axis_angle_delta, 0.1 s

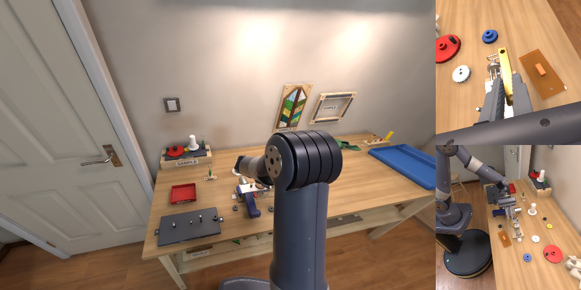R 522 -45 949, 27 -74 -61, -94 -34 -1, 13. Base. Camera 28 167 1501, 80 11 -59, 14 -99 0

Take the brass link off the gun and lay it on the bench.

position: -2.6 -4.5 0.2; rotation: -0.47 -0.02 -0.88 0.2; gripper: 0.0
